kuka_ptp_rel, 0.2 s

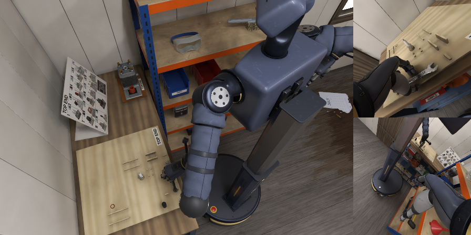R joints 72 143 -118 115 124 -70 -132, 18 -466 242, 0 0 -100, 13 99 0, 96, tips 15 -12 123, 21 106 124, 4 106 125, -13 107 122, -28 104 102. L joints -52 42 -22 117 -34 -78 129, 119 389 24, 3 10 -99, -34 -93 -10, 30, tips 15 -24 124, 23 -69 126, 7 -69 125, -10 -40 66, -22 -39 60. Torso joints 931. Base. Camera -236 559 1135, 47 -30 -83, -58 -81 -4

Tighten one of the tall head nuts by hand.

R: PTP_REL {A1 -0.03, A2 0.02, A3 0.02, A4 0.08, A5 -0.02, A6 0.04, A7 0.06}
L: PTP_REL {A1 0.01, A2 0.03, A3 0.02, A4 -0.03, A5 0.05, A6 0.04, A7 0.00}
L: GRIP(28.2)
L: SET_thumb({thumb_x 0.6, thumb_y -2.7, thumb_z -0.4})
L: SET_index({index_x -0.2, index_y 3.0, index_z -0.3})
L: SET_middle({middle_x -0.2, middle_y 2.4, middle_z -0.2})
